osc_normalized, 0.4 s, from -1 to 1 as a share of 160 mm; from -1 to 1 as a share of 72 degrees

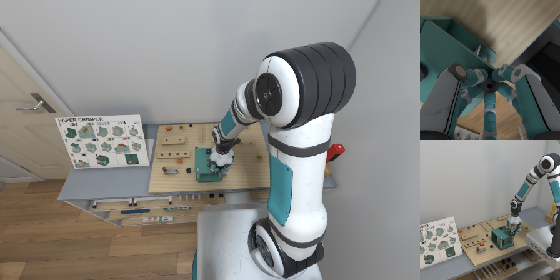R 410 113 150, 0 0 -100, -97 26 0, 22, tips 0 -19 146, 18 -6 146, 12 15 146, -12 16 146, -18 -6 146. Base. Camera 15 184 905, 59 -3 -81, -5 -100 0

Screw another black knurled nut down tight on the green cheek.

[-0.005, 0.000, -0.008, 0.007, -0.004, -0.045, 0.91, 0.000, 0.008, -0.008, -0.009, 0.009, -0.014, -0.012, -0.006, -0.012, 0.016, -0.012, -0.016, 0.009, 0.006, -0.013, 0.000, 0.000, 0.000]
